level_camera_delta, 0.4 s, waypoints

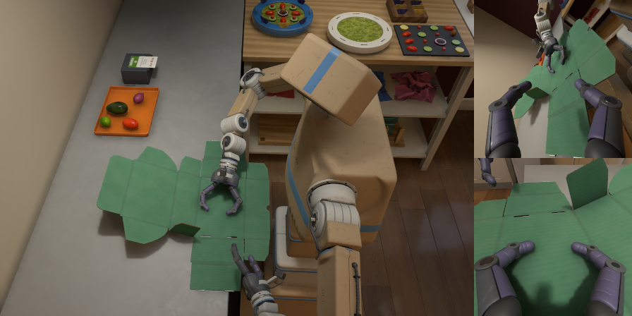R -67 1210 810, -22 48 -85, -97 0 26, 56, tips 0 -36 133, 0 36 135. L 17 1142 622, -30 15 94, 54 84 4, 72, tips 0 44 146, 0 -44 147. Base. Camera 1219, 0 76 65, 100 0 0

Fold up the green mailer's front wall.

R498513502501500497521t500500501i500519503 L530555489517491496499t500499499i500500500 B500500500
